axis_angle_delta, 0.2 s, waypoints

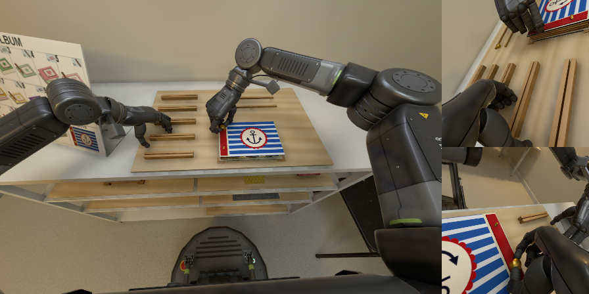R 475 -29 893, 0 0 -100, -58 81 0, 3, tips 15 33 107, 19 59 108, 7 44 65, -9 41 57, -21 40 52. L 460 187 883, 1 0 -100, -70 71 -1, 69, tips 15 -5 124, 21 -89 125, 5 -89 125, -13 -89 122, -27 -92 108. Base. Head -3 47. Camera 140 -4 1270, 57 -4 -82, -5 -100 1

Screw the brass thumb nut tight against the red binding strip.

right position: 0.2 0.0 -0.1; rotation: 0.00 0.01 -1.00 11.5; gripper: 0.0; thumb: 0.7 2.0 -1.3; index: 0.3 -2.0 -1.5; middle: 0.0 0.1 -0.2; ring: -0.1 0.1 -0.1; little: 0.0 0.1 -0.1
left position: -0.1 0.1 -0.5; rotation: 0.27 0.96 0.02 0.3; gripper: 6.9; thumb: 0.1 -0.1 0.0; index: 0.0 0.1 0.0; middle: 0.0 0.0 0.0; ring: 0.0 0.1 0.0; little: 0.0 0.0 0.0
base: 0.0 0.0 0.0
